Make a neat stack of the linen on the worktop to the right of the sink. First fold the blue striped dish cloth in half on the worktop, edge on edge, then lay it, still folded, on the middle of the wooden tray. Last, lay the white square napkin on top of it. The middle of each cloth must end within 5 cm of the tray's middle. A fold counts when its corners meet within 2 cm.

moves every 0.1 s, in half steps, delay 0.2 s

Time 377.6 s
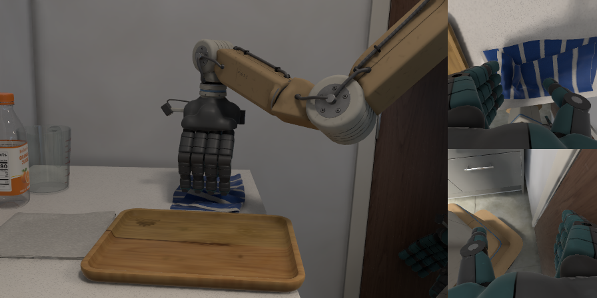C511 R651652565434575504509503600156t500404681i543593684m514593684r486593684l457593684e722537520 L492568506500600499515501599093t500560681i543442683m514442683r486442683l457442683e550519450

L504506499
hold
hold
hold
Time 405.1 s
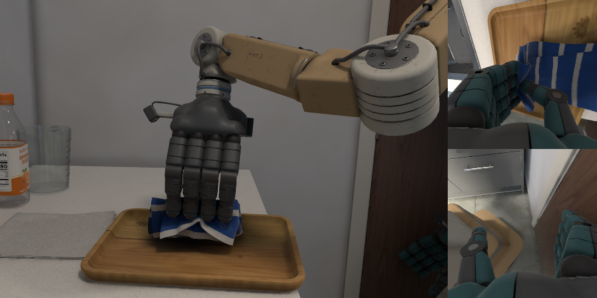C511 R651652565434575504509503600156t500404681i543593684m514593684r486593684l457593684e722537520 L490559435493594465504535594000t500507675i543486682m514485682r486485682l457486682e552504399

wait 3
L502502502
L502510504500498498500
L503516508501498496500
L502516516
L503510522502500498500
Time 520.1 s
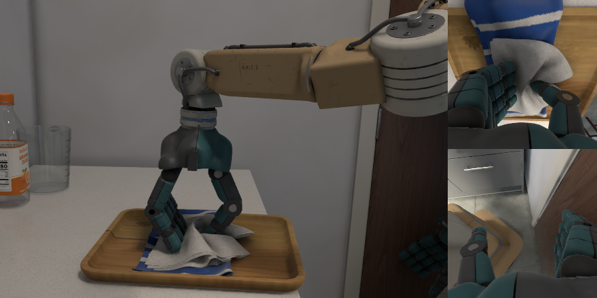C511 R651652565434575504509503600156t500404681i543593684m514593684r486593684l457593684e722537520 L487571438498600500600502497032t500532679i543474683m514474683r486474683l457474683e555497390

L498502498t500504501i500495500m500495500r500495500l500495500
L498502498t500510501i500492500m500492500r500490500l500492500
L498502500500500500500t500508501i500497500m500497500r500495500l500497500
L498502500t500514501i500492500m500492500r500488500l500492500
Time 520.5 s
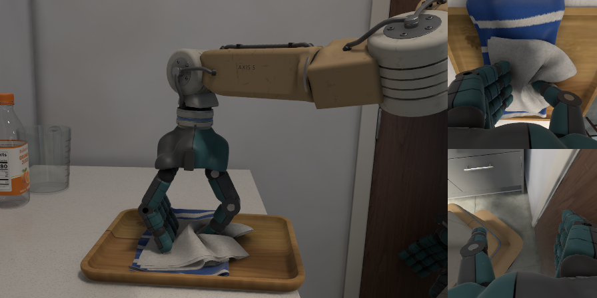C511 R651652565434575504509503600156t500404681i543593684m514593684r486593684l457593684e722537520 L486571438498600500600502497046t500537680i543465683m514465683r486465683l457465683e554497391

L498502498t500510501i500497500m500497500r500493500l500497500
L498502498t500515501i500493500m500493500r500488500l500493500
L498502500t500511501i500497500m500497500r500492500l500497500
L498502500500500500500t500516500i500493500m500493500r500486499l500493500
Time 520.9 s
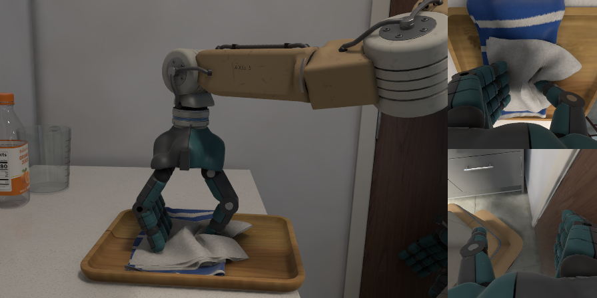C511 R651652565434575504509503600156t500404681i543593684m514593684r486593684l457593684e722537520 L484571438499600500600501497061t500545680i543458683m514458683r486458683l457458683e553498392

L500502498t500512500i500497500m500497500r500489499l500497500
L500502500t500516499i500492500m500492500r500484499l500492500
L498502500t500512499i500496500m500495500l500495500
L498502500t500515498i500492500m500490500r500481498l500490500
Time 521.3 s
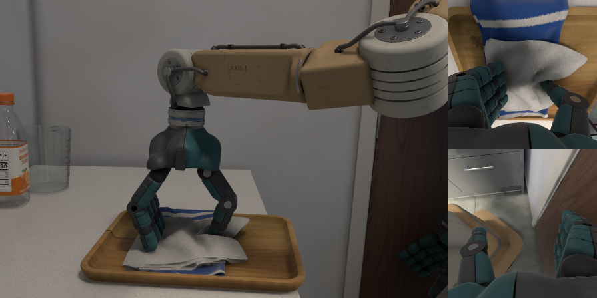C511 R651652565434575504509503600156t500404681i543593684m514593684r486593684l457593684e722537520 L483571438499600500600501497080t500557680i543451683m514451683r486451683l457451683e552498393

L500500500t500519498i500489500m500487500r500483499l500486500
L502500500t500518498i500489500r500489500l500486500
Lt500514499i500492501m500495501r500494501l500494501
Li500498500r500499500
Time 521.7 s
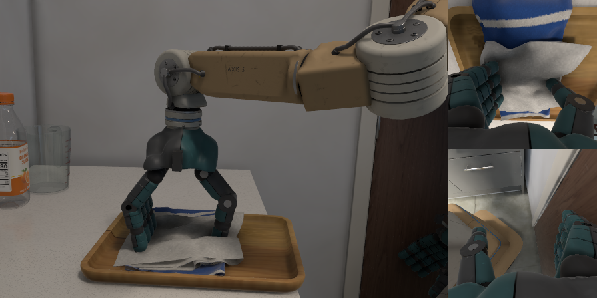C511 R651652565434575504509503600156t500404681i543593684m514593684r486593684l457593684e722537520 L482572438499600500600501497111t500573679i543436683m514436683r486436683l457436683e552498394

Lt500504500m500501500l500501500
Lt500489502i500503500m500503500r500503500l500503500
Lt500479503i500506500m500506500r500506500l500506500
Lt500470502i500509500m500509500r500509500l500509500
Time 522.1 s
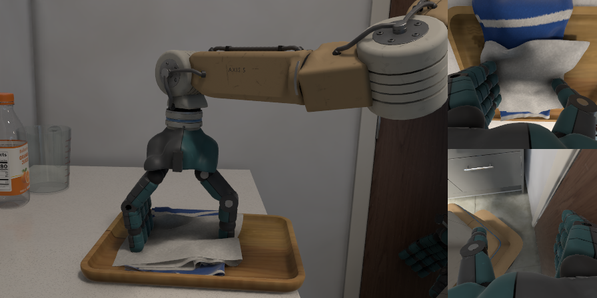C511 R651652565434575504509503600156t500404681i543593684m514593684r486593684l457593684e722537520 L482572438499600500600501497117t500578679i543436683m514436683r486436683l457436683e552498394

Lt500474501i500509500m500509500r500509500l500509500
Lt500483500i500507500m500507500r500507500l500507500
Li500507500m500507500r500507500l500507500
Lt500495499i500507500m500507500r500507500l500507500
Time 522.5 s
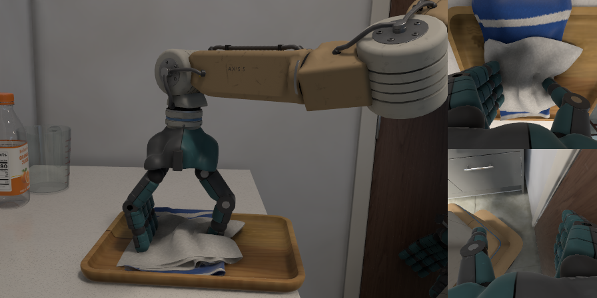C511 R651652565434575504509503600156t500404681i543593684m514593684r486593684l457593684e722537521 L482572438500600500600500497084t500554681i543445683m514445683r486445683l457445683e552498394

Lt500498500i500506500m500506500r500506500l500506500
Li500505500m500505500r500505500l500505500
Lt500499500i500504500m500504500r500504500l500504500
hold
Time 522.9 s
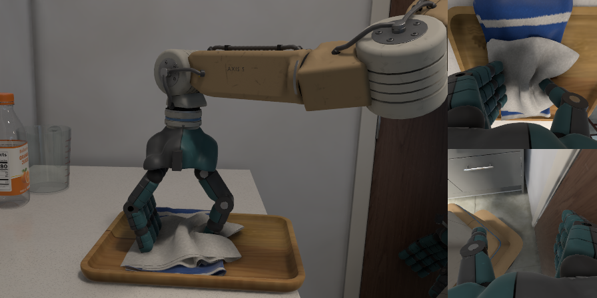C511 R651652565434575504509503600156t500404681i543593684m514593684r486593684l457593684e722537520 L482572438499600500600501497074t500552680i543452684m514452684r486452684l457452684e552498394

hold
Li500502500m500502500r500502500l500502500
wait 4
L504482499
L506460501500498502500t500499500
L518438512501496510500t500504500i500496500m500496500r500496500l500496500
